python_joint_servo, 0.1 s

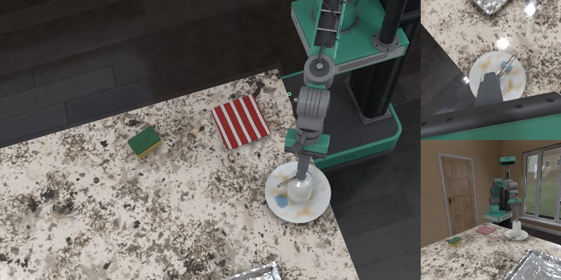R joints -61 25 13 64 0 57 0, 380 568 181, 18 32 -93, 87 -49 0, 0. Torso joints 540. Camera 637 1109 1685, -2 -43 -90, -96 26 -10
arm.servo_j([-1.057, 0.428, 0.221, 1.119, -0.001, 0.996, -0.002])
arm.gripper.move(0.000)
torso.move(0.540)

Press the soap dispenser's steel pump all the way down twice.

arm.servo_j([-1.057, 0.453, 0.213, 1.096, 0.000, 1.032, -0.002])
arm.gripper.move(0.001)
torso.move(0.539)
